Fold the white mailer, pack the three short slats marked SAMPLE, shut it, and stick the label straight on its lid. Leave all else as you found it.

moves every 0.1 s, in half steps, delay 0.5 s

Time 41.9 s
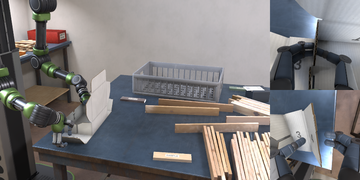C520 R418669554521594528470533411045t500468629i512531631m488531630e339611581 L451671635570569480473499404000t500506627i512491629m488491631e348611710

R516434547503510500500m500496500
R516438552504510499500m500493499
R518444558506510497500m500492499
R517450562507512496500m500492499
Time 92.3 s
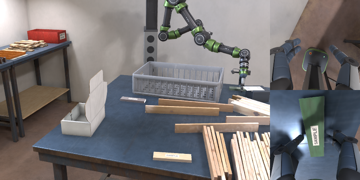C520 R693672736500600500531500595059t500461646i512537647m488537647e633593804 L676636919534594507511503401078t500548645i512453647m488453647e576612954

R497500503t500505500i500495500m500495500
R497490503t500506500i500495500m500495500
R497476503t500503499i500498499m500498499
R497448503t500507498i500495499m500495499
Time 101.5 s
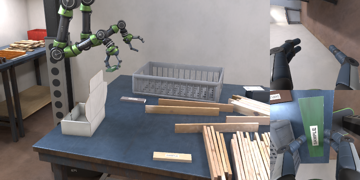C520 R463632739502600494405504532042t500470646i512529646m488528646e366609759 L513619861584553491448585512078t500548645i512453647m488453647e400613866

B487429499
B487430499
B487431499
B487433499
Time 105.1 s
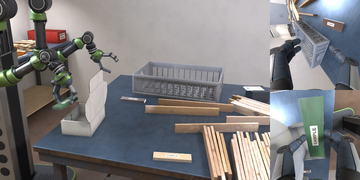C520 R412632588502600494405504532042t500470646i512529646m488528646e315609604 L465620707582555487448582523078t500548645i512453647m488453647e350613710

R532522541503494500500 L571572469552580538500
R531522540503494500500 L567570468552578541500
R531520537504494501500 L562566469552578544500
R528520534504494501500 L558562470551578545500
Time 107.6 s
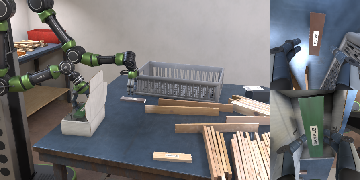C520 R429654607500600500402500522042t500469646i512529646m488528646e328613599 L497657692500600500531500595078t500548645i512453647m488453647e408599697

hold
R499502501
hold
hold
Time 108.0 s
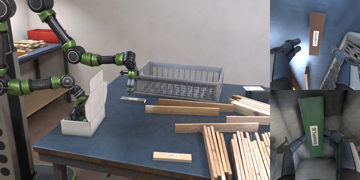C520 R429670607500600500402500522042t500469646i512529646m488528646e327612598 L498657692500600500531500595078t500548645i512453647m488453647e408599697

R499498501
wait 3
Rt500511497i500491498m500491498 L493524501t500497500i500502500m500502500
Rt500505499i500496499m500496499 L490548501t500495500i500505500m500505500
R497496500t500499500i500501500m500501500 L492566503t500495500
R497486500t500498500i500502500m500502500 L496564501t500495500i500505500m500505500
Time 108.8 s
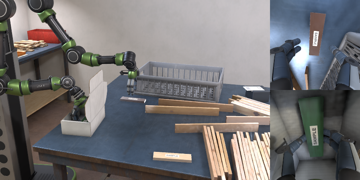C520 R429671607500600500402500522042t500469646i512529646m488528646e326612598 L498657692500600500531500595078t500548645i512453647m488453647e408599697

R499444501t500497500i500503500m500503500 L497552500t500495500i500505500m500505500
R500396500t500496500i500504500m500504500 L497536500t500495500i500505500m500505500
R500362500t500496500i500505500m500505500 L497520500t500495500i500505500m500505500
R496360496504506501500 Lt500495500i500505500m500505500
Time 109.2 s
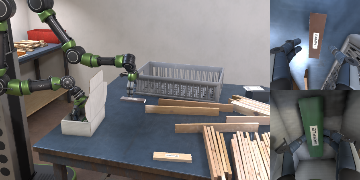C520 R429671607500600500402500522044t500469646i512529646m488529646e326612598 L497664693500600500531500595070t500544645i512457647m488457647e408599698

R487400470520532500500m500503500 Lt500495500i500505500m500505500
R480446441535562499500 L499500501t500495500i500505500m500505500
R476480417547584496500 Lt500495500i500505500m500505500
R477490409551590494500 L499498501t500495500i500505500m500505500
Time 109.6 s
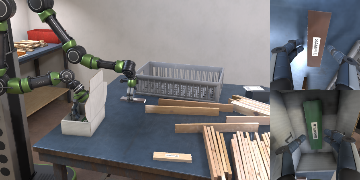C520 R429656607501600500402501522051t500465646i512533646m488533646e327612598 L496672693500600500531500595060t500539645i512462647m488462647e409598697

R480492409550592493500 L497488500t500495500i500505500m500505500
R485490408548594492500 L497474500t500495500i500505500m500505500
R487490408548594492500 L500448500t500500499i500501500m500501500
R489490407548594492500 L493430499500502500500t500495499i500504499m500503499
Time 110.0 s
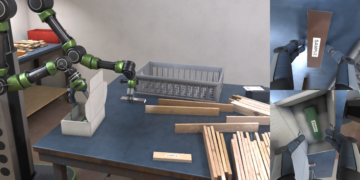C520 R427643599504598517414495550055t500463646i512535646m488535646e326612602 L497672693500600500531500595050t500534646i512467647m488466647e409598697

R492490404548592492500 L458438483501510501500t500490497i500507498m500507498
R494488401550592490500 L418458466500520503500t500485496i500510497m500510497
R496488397551592492500 L390476455500526503500m500510498
R497488395552590490500 L381480452500530503500t500487497i500510498
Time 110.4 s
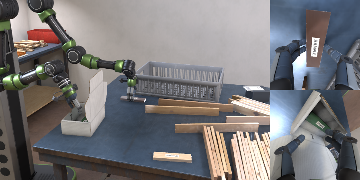C520 R425642585523590537447479583055t500463646i512535646m488536646e325612607 L496669693500600500531500595044t500531646i512470647m488470647e409598697

R499488394554590492500 L380480450500532503500i500511498
R500488393555588493500 L381480452500534506500
R500488390557588492500 L383478450500534506500
R499488388557588492500 L384478449500536506500
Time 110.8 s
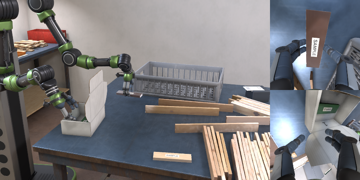C520 R424640568551575542496453588055t500463646i512535646m488536646e329612612 L488660689499600500538500593042t500529645i512470646m488470646e401603698

R500486387558588493500 L386474445500538506500
R500484384559588494500 L387472440500540506500
R500484381559588494500 L397466433497542503500
R499484380561586496500 L407462426496542501500
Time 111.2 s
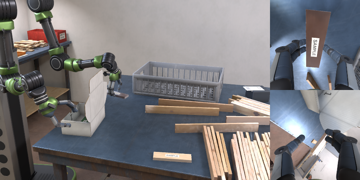C520 R425637548576559529535426557055t500463646i512535646m488536646e337613609 L467656680497600501556501583042t500529645i512470646m488470646e382610700

R499482377561586499500 L422456414494540497500
R499480377564586501500 L438452404492540494500
R499480377564586504500 L453458391492542494500
R499478377562586509500 L465468383494546497500
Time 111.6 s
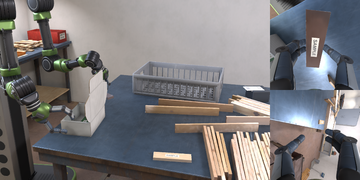C520 R426635527588548503548412503055t500463646i512535646m488536646e344614600 L447652670495600502574502568042t500529645i512470646m488470646e368613704

R499476377562586511500 L473482377499550499500
R496472377561586513500 L479492374500554500500
R493470383561586516500 L486502376500556500500
R492468390561584518500 L493508374500558500500
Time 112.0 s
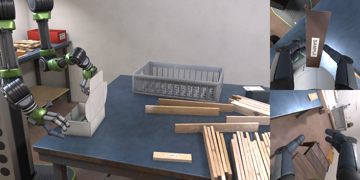C520 R425632501581553474530425442055t500463646i512535646m488536646e352611582 L432643652499600499590502544042t500529645i512470646m488470646e363614706

R490466400561584521500 L499512374499558499500
R486464407561584521500 L503514381499556499500
R483462412558586521500 L504510419497538497500
R480460418555588521500 L501506462
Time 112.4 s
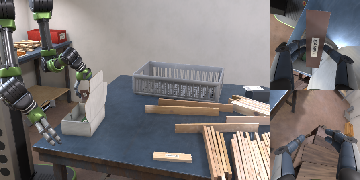C520 R425628481561569461500451413055t500463646i512535646m488536646e358606567 L429641632499600500599501517042t500529645i512470646m488470646e366613699

R479458425552592521500 L500500492497506500500
R480456435548588517500
R484468459531562511500
R490482482
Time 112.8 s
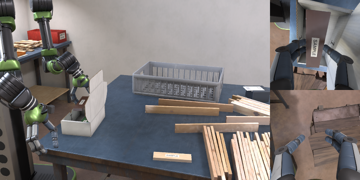C520 R423624463532589467457483411055t500463646i512535646m488536646e366593546 L429643610500600501598501482042t500529645i512470646m488470646e371610687

hold
R497498503500502500500
hold
hold
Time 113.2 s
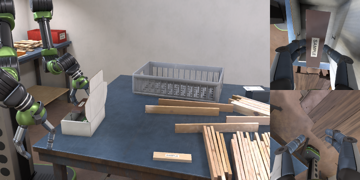C520 R419617449508599488418499443055t500463646i512535646m488536646e370574529 L429644607500600500597500477042t500529645i512470646m488470646e372609685

Rt500496500i500505500m500504500 L499540504500498500500
Rt500489500i500512500m500511500 L499580504
Rm500511500 L497610506
L497610503
Ri500503500 L497584503
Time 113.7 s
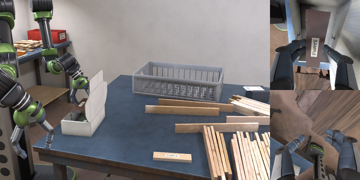C520 R418616448505599491413500450055t500463646i512535646m488536646e371569526 L429644607500600500597500477042t500529645i512470646m488470646e372609685

L497552503
L499526501
R497496503 L499512501
L499504501
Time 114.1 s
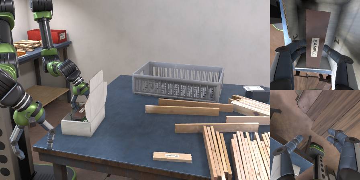C520 R418616448505599491413500450072t500455646i512544646m488543646e371569526 L429655607499600500598501478042t500529645i512470646m488470646e371610687

hold
hold
hold
hold
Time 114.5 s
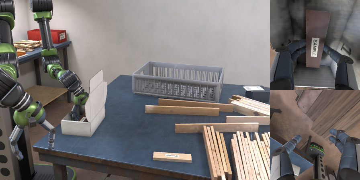C520 R418616448505599491413500450077t500452646i512547646m488547646e371569526 L429668607499600500598501478042t500529645i512470646m488470646e371610687

R499496504
R497496506
R497496506
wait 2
Lt500494499i500506499m500506499
Lt500499500i500501500m500501500
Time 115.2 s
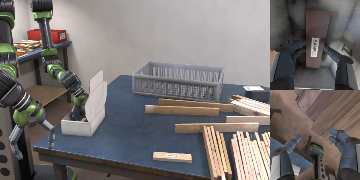C520 R418616448505599491413500450077t500452646i512547646m488547646e371570526 L429668607500600500598501478042t500529645i512470646m488470646e371610687

Lt500501500i500498500m500498500
Lt500502500i500497500m500497500
Lt500503500i500496500m500496500
Lt500505500i500496500m500496500
Lt500505500
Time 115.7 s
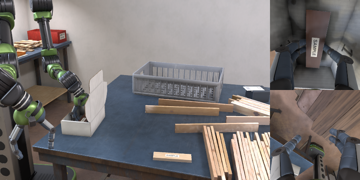C520 R418616448505599491413500450077t500452646i512547646m488547646e371570526 L429668607500600500598500478043t500530645i512470647m488470646e371610687

hold
hold
hold
hold
L499494501
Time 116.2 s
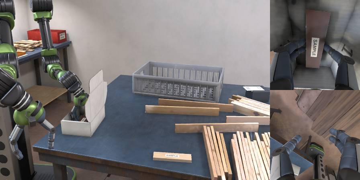C520 R418616448505599491413500450077t500452646i512547646m488547646e371570526 L429668607500600500598500478052t500534645i512466647m488466646e371610687

L499468501
L499426501
L499392501
L497374503
L494374497496500496500
R499498501 L489380486487500490500
L484386476480500486500
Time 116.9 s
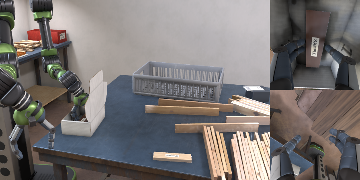C520 R418616448505599491413500450077t500452646i512547646m488547646e371570526 L429665607500600500598500478055t500537645i512465647m488465646e371610687

L482388470477500486500
R497498503 L480388469477500486500
R497498500 L482388467479500487500
R497500500 L480388466477500489500
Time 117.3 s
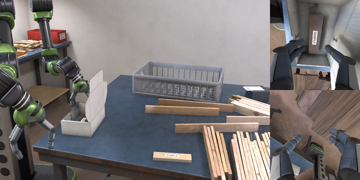C520 R418616448505599491413500450077t500452646i512547646m488547646e371570526 L429646607501600499598499478055t500537645i512465647m488465646e372610686

L482390467477500489500
L480390469475500489500
R499498501 L482390470475500489500
L484410476477500491500
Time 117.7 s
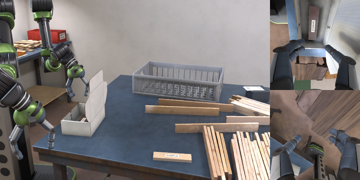C520 R418616448505599491413500450077t500452646i512547646m488547646e371570526 L426626601509599486597488479055t500537645i512465647m488465646e371609684

L490446487486500494500
hold
hold
hold
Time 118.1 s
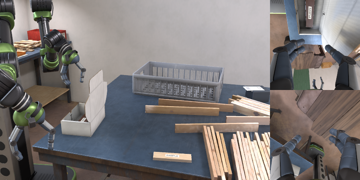C520 R418616448505599491413500450077t500452646i512547646m488547646e371569525 L423604594517594471596477482055t500537645i512465647m488465646e371607677

hold
hold
hold
L496498501
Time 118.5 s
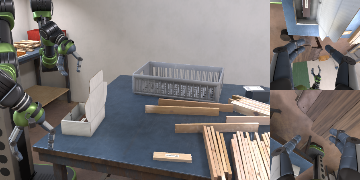C520 R418617448505599491413500450077t500452646i512547646m488547646e371569525 L421594591520591463595473484055t500537645i512465647m488465646e371606675

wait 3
L499498504
B498497505
B495493515
B491487526
B488482536
B485477545
B482473553
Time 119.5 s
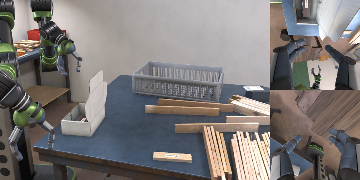C520 R418617448505599491413500450077t500452646i512547646m488547646e371569525 L421594591520591463595473484055t500537645i512465647m488465646e371606675

B480469560
B478466567
B477464572
B476462576
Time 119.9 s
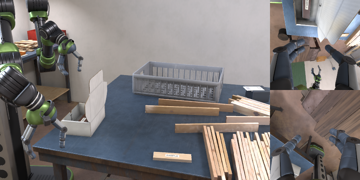C520 R429616450506599491417500444077t500452646i512547646m488547646e376569524 L422594594523591464596473491055t500537645i512465647m488465646e366606674

B476460578
B475460578
B475460577
B476462576
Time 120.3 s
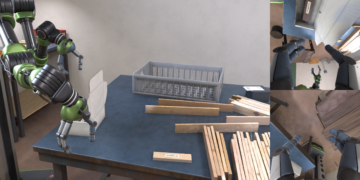C520 R459616460508599493431500428077t500452646i512547646m488547646e394569522 L422594599530591470596473511055t500537645i512465647m488465646e349606665

B478463572
B479466567
B480470561
B482474553
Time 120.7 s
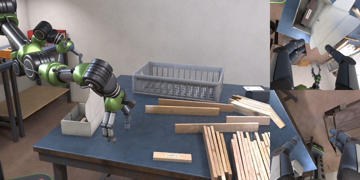C520 R490617480509599495450500414077t500452646i512547646m488547646e412569524 L421594606536591478590473534055t500537645i512465647m488465646e334606652

B485478544
B489482535
R496498501 B492487526
B495493515
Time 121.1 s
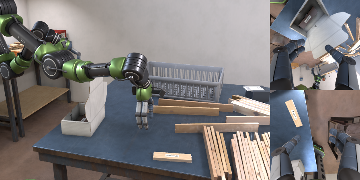C520 R511616501510599497467500406077t500452646i512547646m488547646e425569528 L419594611539591485582473550055t500537645i512465647m488465646e327606642

hold
hold
hold
hold
